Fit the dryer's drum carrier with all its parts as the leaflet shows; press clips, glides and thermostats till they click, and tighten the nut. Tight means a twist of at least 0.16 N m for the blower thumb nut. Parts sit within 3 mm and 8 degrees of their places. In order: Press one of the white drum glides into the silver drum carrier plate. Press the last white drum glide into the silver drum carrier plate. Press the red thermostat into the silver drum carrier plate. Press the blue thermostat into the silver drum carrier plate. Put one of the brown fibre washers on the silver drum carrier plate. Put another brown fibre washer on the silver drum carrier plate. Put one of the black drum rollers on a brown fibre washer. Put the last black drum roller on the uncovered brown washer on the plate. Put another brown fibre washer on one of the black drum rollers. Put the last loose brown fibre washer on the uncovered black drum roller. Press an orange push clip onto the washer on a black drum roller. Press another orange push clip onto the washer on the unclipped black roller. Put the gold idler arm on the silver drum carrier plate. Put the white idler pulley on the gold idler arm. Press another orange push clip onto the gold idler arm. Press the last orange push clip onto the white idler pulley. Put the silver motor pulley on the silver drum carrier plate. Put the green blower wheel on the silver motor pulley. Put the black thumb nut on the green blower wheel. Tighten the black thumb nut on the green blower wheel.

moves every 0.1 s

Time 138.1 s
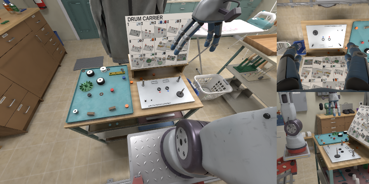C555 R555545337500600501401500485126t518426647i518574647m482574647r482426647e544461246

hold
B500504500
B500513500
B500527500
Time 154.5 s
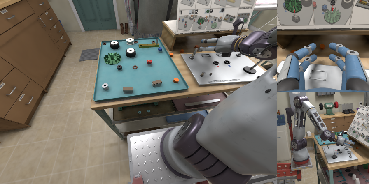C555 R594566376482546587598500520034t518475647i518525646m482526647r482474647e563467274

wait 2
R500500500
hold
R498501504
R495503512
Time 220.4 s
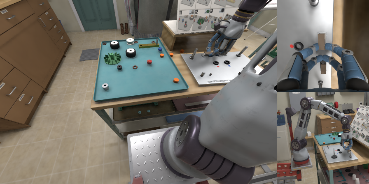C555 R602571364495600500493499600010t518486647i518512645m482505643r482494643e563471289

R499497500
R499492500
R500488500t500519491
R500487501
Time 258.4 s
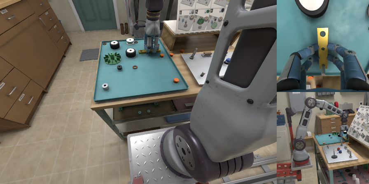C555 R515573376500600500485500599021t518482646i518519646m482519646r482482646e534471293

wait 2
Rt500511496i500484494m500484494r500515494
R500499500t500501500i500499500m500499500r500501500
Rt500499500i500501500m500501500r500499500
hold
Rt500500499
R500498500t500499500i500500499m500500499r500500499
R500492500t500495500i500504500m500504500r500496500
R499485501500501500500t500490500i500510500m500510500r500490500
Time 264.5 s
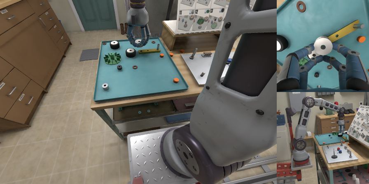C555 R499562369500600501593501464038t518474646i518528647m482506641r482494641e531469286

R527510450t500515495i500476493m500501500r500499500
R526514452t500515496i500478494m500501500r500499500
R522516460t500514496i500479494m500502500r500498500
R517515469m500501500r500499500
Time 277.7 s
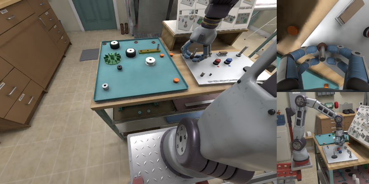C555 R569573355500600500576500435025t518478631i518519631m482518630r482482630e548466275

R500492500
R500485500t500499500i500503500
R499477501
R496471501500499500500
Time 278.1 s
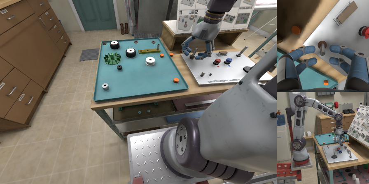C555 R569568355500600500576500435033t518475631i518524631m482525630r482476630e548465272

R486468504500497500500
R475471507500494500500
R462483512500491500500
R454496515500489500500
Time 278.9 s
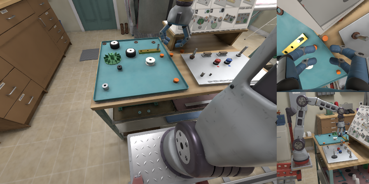C555 R539559365500600500590500457033t518475631i518524631m482525630r482476630e542466276

R453510529500487500500
R455509532500487501500
R457510534501487501500
R459509536501487501500
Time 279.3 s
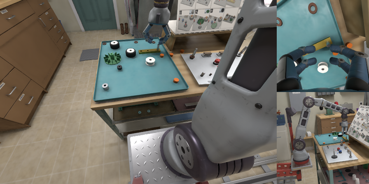C555 R520563378500600499597500474033t518475631i518524631m482525630r482476630e536470290

R459509537501487500500
R459509537500487500500
R460509536500488501500
R464509534500488501500
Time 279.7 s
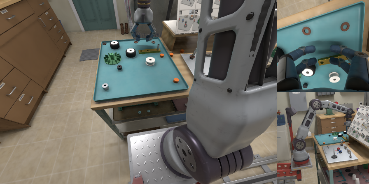C555 R503567392501600499600499492033t518475631i518524631m482525630r482476630e528478306

R471507526501491501500
R480505518501494500500
R490502509501497500500
hold
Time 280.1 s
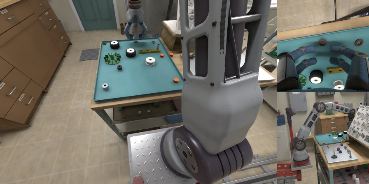C555 R494569401501600500600499502033t518475631i518524631m482525630r482476630e523485314

hold
R500500500
hold
R500506500
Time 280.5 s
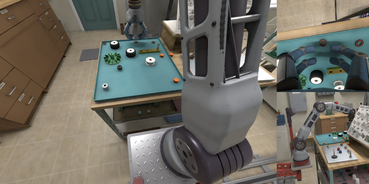C555 R494569401500600500600500502033t518475631i518524631m482525630r482476630e523484314

R500516500
R501523500
R500522500
R500515500500500501500
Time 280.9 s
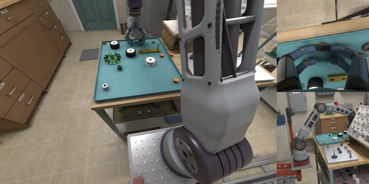C555 R494577401500600500600500502033t518475631i518524631m482525630r482476630e523486316

R500507500
hold
hold
R500500500t500503500i500499500m500499500r500501500
Rt500507500i500495500m500495500r500505500
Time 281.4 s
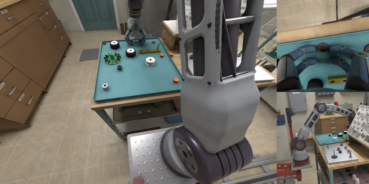C555 R494578401500600500600500502031t518477631i518523630m482524630r482476630e523486316

R500499500
Ri500495500m500495500r500505500
Ri500496500m500495500r500505500
Rt500501500
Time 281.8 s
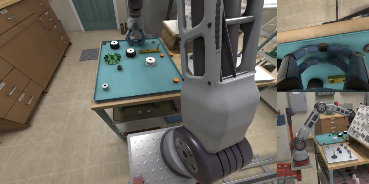C555 R494577401500600500600500502021t518482631i518519631m482518630r482482630e523486316

Rt500499499i500496499m500497499r500503499
Rt500500498i500495498m500497498r500503498
Rt500503498i500494498m500495498r500505498
R500500500
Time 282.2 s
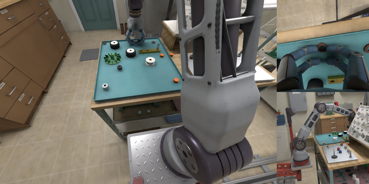C555 R494577401500600500600500502020t518481630i518516630m482514629r482487629e523486316

R500495500t500506499i500494498m500496499r500504499
R502489499t500507498i500492497m500496499r500504499
R510485492500503500500i500490496m500495499r500505499
R520484483500506500500t500507497i500488495m500495498r500505498
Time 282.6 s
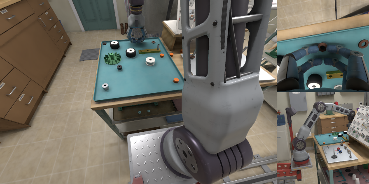C555 R497573399500600500600500499018t518483631i518516631m482509627r482492627e524484314

R531480474500510500500i500489495m500497499r500503499
R538477469500512500500t500505498i500492497m500501501r500499501
R541475467499513500500i500493497m500503502r500497502
R541475467499512499500t501504498i500494498m500504502r500496502
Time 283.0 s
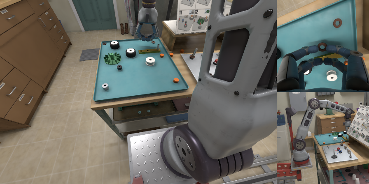C555 R512564386499600500599501483018t518482632i518516631m482509628r482491628e532475300

R541476467499513499500i500495498m500504502
R542477466500513499500t500503498i500496498r500497501
R543479466500513500500i500501499m500504501r500496501
R544480467500513500500t500498501i500504501m500505501r500495502
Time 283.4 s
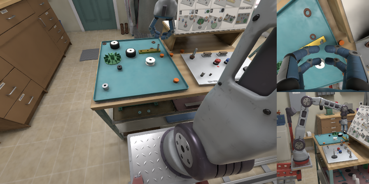C555 R529555373499600501594501465012t518485630i518513630m482513630r482487629e539468284

R548484474499514500500m500504501
R553486481499514499500
R556489489499514499500
R557491494499514499500
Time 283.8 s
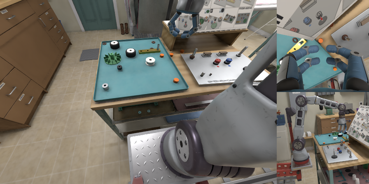C555 R551550366499600500585501448016t519484631i518516631m482516630r482484631e544465274

R558495497499514500500
R559496497500514499500
R559498496500514499500
R558500496500514499500
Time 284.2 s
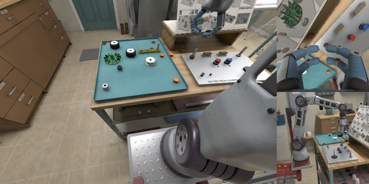C555 R575548364499600500573501432016t519484631i518516631m482516630r482484631e549466275

R558502497500514499500
R558503497500514499500
R558506497500514499500
R558508496500514499500
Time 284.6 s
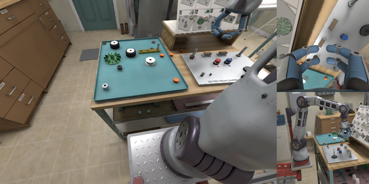C555 R598550363499600500558501419016t519484631i518516631m482516630r482484631e556468280

R557511496500514499500
R557512497500514500500
R555512497500513500500
R552512497499512499500
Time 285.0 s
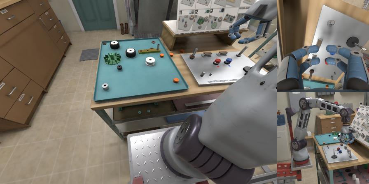C555 R621554361499600500541501409016t519484631i518516631m482516630r482484631e566471286

R541510497499510499500
R529508498500507499500
R515503499
hold
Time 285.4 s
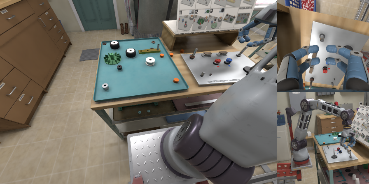C555 R632557361500600500534500406016t519484631i518516631m482516630r482484631e573474290

hold
hold
hold
R486500499500499500500t500499500i500501500m500501500r500499500
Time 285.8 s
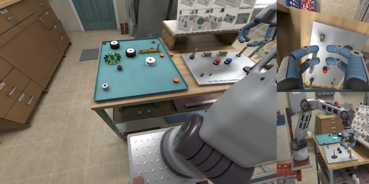C555 R631557361500600500534500406016t519484631i518516631m482516630r482484631e573474290

R470501498500497500500t500496500i500505500m500504500r500495500
R455501497500495500500t500492500i500508500m500508500r500492500
R448501497500494500500
R443501496500494500500i500505500r500495500
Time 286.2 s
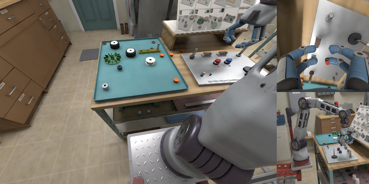C555 R613557359500600500540500408031t519476631i518523631m482523631r482477631e565470285

R443501496500494500500
R443502496500494501500
R443501497500494501500
R442502496500493501500
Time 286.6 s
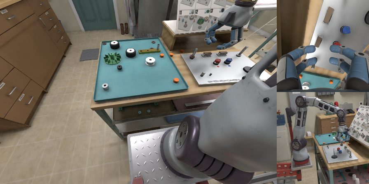C555 R589558358500600500548500412033t519476631i518525631m482524631r482475631e554467277

R442501496500493500500
R443502496500494501500
R443502496500494501500
R443502496500494501500
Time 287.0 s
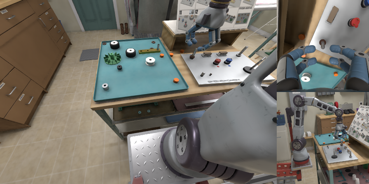C555 R566559356501600500556500417033t519476631i518525631m482524631r482475631e547465270

R442501496500493500500
R443501497500493501500
R443502498499493501500
R444502504500493501500
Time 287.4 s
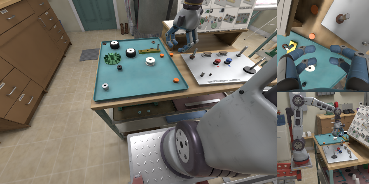C555 R543560355501600500564499423033t519476631i518525631m482524631r482475631e543464267

R446502513500493501500
R456502528500492501500
R467503542500492501500
R479503551500493501500
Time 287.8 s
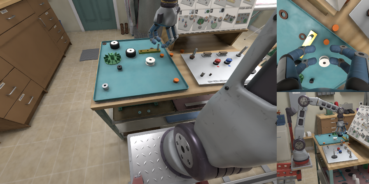C555 R526560368500600500572500430033t519476631i518525631m482524631r482475631e540466277

R487503555500493501500
R492503557500493501500
R493503557500494500500
R494508554501494500500
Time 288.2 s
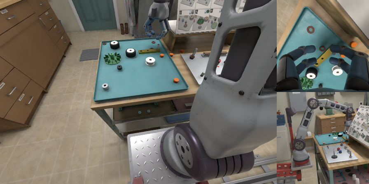C555 R522561391500600499578499437033t519476631i518525631m482524631r482475631e536474299

R495513547501495500500
R497518530501497500500
R498520514
R499513504501499500500
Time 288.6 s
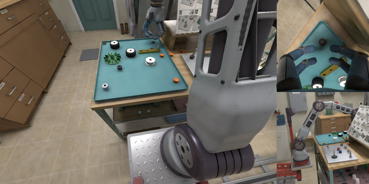C555 R521569401500600500580499440033t519476631i518525631m482524631r482475631e535481312

R500506501
hold
hold
R500511499
R500521499
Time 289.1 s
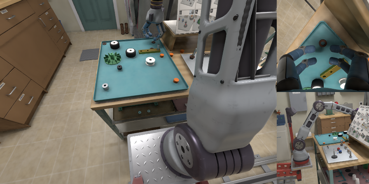C555 R521570401500600500581500441033t519476631i518525631m482524631r482475631e535481312

R500524499
R500518500
R500511500
R500505500
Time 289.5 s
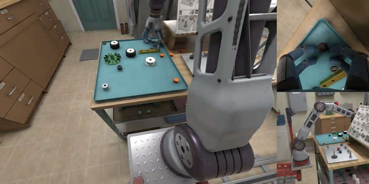C555 R521578401500600500581500441033t519476631i518525631m482524631r482476631e534483314

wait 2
R500501500t500504500i500497500m500497500r500503500
R500500500t500506500i500495500m500495500r500505500
hold
Ri500495500m500495500r500505500
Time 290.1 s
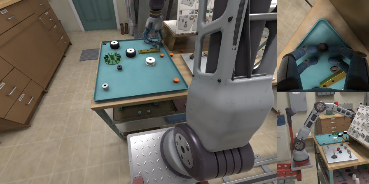C555 R521578401500600500581500441024t519481630i518521630m482520630r482480630e534483314

Rt500501500i500496500m500496500r500504500
Rt500499500i500500501
Rt500501499i500495498m500496498r500504498
hold
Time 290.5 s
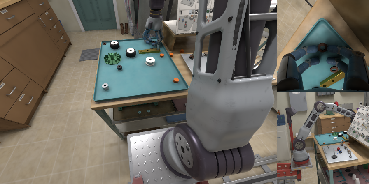C555 R521578401500600500581500441022t519481630i518519631m482516630r482484630e534483314

Rt500503499i500493497m500495498r500505498
R500499500t500503499i500495498
R500494500t500504499
R500488499t500505498i500494498m500497499r500502499
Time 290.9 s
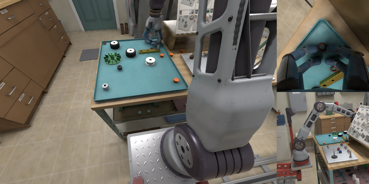C555 R521577401500600500581500441020t519481630i518517630m482512628r482488628e534483314

R500479496500501501500t500506498i500492498m500497500r500503500
R500473491500502501500t500506497i500491497m500496499r500504499
R500474476500504500500t500507497i500489496m500496499r500505499
R499480461500506500500i500492497m500498500r500502500
